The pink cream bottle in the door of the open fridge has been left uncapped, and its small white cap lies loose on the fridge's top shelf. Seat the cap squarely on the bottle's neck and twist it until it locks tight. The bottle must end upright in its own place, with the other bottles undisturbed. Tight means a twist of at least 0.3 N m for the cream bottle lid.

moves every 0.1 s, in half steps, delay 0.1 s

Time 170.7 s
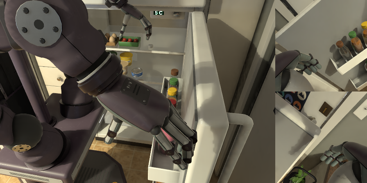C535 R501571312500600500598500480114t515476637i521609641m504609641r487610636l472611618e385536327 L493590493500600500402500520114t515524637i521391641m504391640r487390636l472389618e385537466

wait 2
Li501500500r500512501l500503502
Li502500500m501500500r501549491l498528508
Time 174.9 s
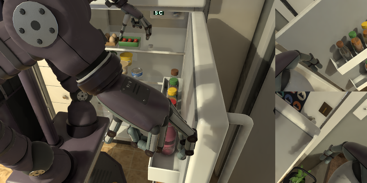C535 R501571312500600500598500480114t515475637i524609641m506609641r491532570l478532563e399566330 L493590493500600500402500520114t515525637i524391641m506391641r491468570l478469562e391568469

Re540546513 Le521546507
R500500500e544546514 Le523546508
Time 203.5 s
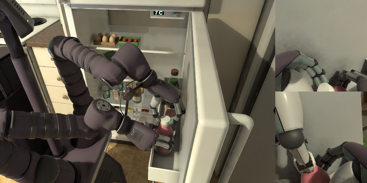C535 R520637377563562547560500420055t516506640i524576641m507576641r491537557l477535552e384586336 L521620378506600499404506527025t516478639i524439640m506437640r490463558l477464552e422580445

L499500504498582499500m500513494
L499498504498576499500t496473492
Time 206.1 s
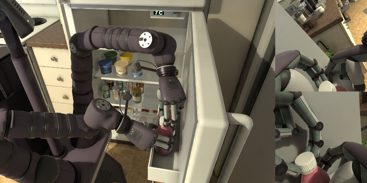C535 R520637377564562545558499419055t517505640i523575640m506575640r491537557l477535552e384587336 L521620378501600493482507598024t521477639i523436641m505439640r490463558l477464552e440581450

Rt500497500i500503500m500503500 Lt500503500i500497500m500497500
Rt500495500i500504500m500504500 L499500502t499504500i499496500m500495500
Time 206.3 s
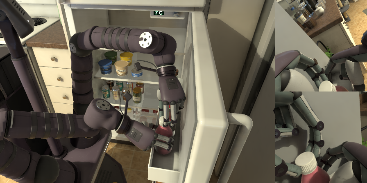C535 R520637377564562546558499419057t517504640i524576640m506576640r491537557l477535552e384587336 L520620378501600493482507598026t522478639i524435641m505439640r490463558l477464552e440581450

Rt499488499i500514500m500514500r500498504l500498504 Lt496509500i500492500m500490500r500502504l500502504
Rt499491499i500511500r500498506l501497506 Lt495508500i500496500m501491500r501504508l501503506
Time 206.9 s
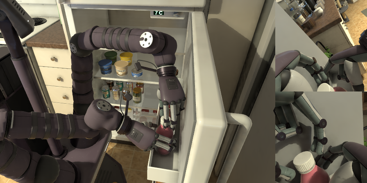C535 R520637377563562547560500420081t516494639i524589640m506590640r491534565l478532560e384587336 L520620378501600493483507598044t516488639i523428641m506428640r491468567l478468560e440581450

L496496501
Rr500500501 L492494499t499501501i500499500l500500501
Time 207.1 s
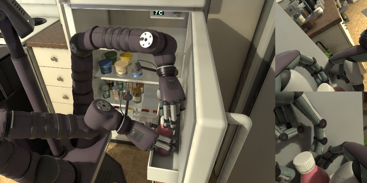C535 R520637377563562547560500420080t515494640i524589640m506590640r491532569l478532562e384587336 L520620378501600493483507598044t516488639i523429641m506428640r491467569l478468562e440581450

R496496499l500500501 L484484499e487498500
R491490495499500502500 L477474501t500502500i500497499m501498500
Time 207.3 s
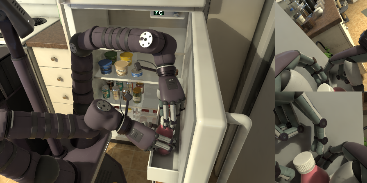C535 R520637377563562547560500420080t515494640i524589640m506589640r491532570l478532562e384587336 L520619378501600493483507598045t515488639i523428641m506428640r491468570l478468562e440581450

R483480488496500507500 L468456513501496498500i500498500
R472470482492500510500 L465442529500494500500t500503499i500497500m500496500
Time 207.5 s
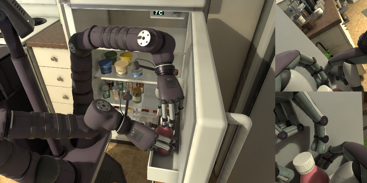C535 R520637377563562547560500420080t515494640i524589640m506589640r491532570l478532563e383587336 L519618378501600493483507598046t515489640i523427641m506428640r491468570l478468563e439581450

R464458475489500513500 L463430553500488500500t500502500
R456448467489500513500 L467424575500484500500t500503500i500498500m500497500
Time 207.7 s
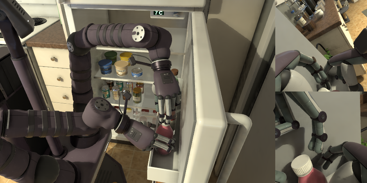C535 R518635375561564546560500420080t515494640i524589640m506589640r491532570l478532563e381587336 L516613379501600493482507598050t515490639i523425641m507426640r491468570l478468563e437580453

R453440457489500513500 L467426588500480500500
R449432449489500513500 L470432591502480501500t500502500i500498500e505514618
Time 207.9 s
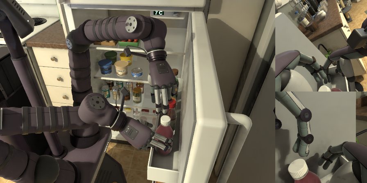C535 R514631372559568544560500420080t515494640i524589640m506589640r491532570l478532563e378589335 L513607385502600493477507597053t515492639i523424641m506424640r491468570l478468563e435580459

R451430446492500512500 L478448573502484501500
R454432447492500512500 L485464552502490501500
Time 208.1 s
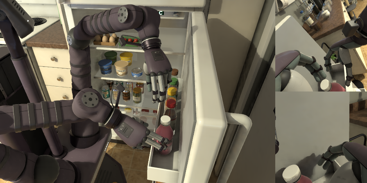C535 R510626368556571542560500420080t515494640i524589640m506589640r491532570l478532563e374591334 L510601393502600493471507596055t515493639i523423641m507423640r491468570l478468563e434581469

R464446456 L491480527500494500500
R475460468494500506500
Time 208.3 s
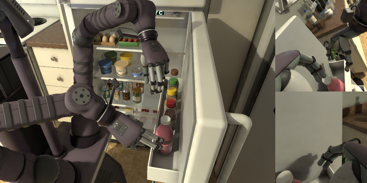C535 R506620363554574540560500420080t515494640i524589640m506589640r491532570l478532563e371593332 L509597398502600493468507594056t515494639i523422641m507423640r491468570l478468563e437583478

R485478482
hold
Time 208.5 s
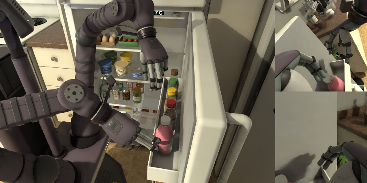C535 R503616360552576539560500420080t515494640i524589640m506589640r491532570l478532563e369594331 L508596400502600493467507594056t515494639i523422641m507423640r491468570l478468563e439584481

hold
hold
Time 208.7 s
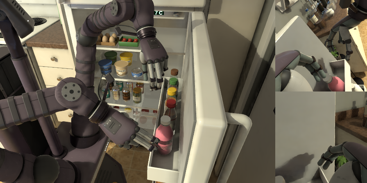C535 R502615359552577538560500420080t515494640i524589640m506589640r491532570l478532563e369594331 L508596400502600493466507594056t515494639i523422641m507423640r491468570l478468563e439584481

hold
hold
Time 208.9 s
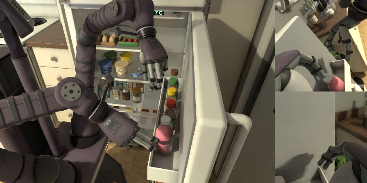C535 R502615359552577538560500420080t515494640i524589640m506589640r491532570l478532563e369594331 L508596400502600493467507594056t515494639i523422641m507423640r491468570l478468563e439584481

hold
R499500502
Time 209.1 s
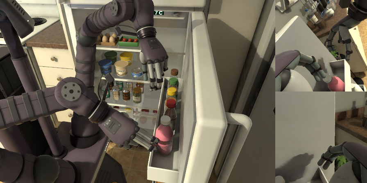C535 R502615359552577538560500420080t515494640i524589640m506589640r491532570l478532563e369594331 L508596400502600493467507594056t515494639i523422641m507423640r491468570l478468563e439584481

hold
hold
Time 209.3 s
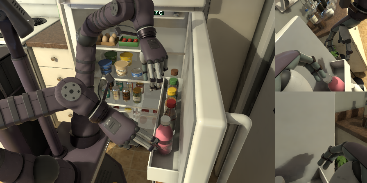C535 R502615359552577538560500420080t515494640i524589640m506589640r491532570l478532563e369594331 L508596400502600493467507594056t515494639i523422641m507423640r491468570l478468563e439584481

hold
hold
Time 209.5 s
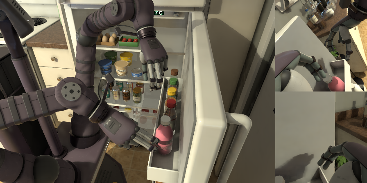C535 R502615359552577538560500420080t515494640i524589640m506589640r491532570l478532563e369594331 L508596400502600493467507594056t515494639i523422641m507423640r491468570l478468563e439584481

done
